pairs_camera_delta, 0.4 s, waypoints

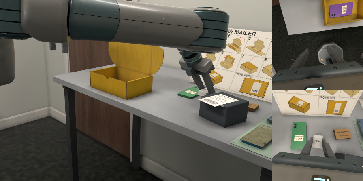R 286 1 1169, 43 69 58, 59 26 -76, 41. L -330 -179 1231, -2 95 31, 73 23 -64, 83. Base. Camera 403, 2 -95 -31

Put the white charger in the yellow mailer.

R: position x=-124 y=-75 z=-27 rotation rx=+0.3 ry=-3.2 rz=-0.8 grip=-10 | L: position x=+0 y=+0 z=+0 | base forward=+0 left=+0 turn_left=+0.0
